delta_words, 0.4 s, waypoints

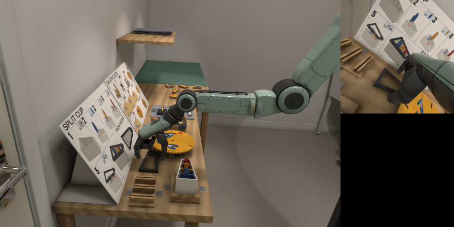R -51 527 797, -1 100 0, -100 -1 5, 48, tips 19 10 149, 20 101 150, 7 53 89, -13 49 80. Camera 567, 2 40 92, 100 -5 0

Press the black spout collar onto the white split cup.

R down 15 tipaway 0 close 1t500500500i500500500m500500500r500500500
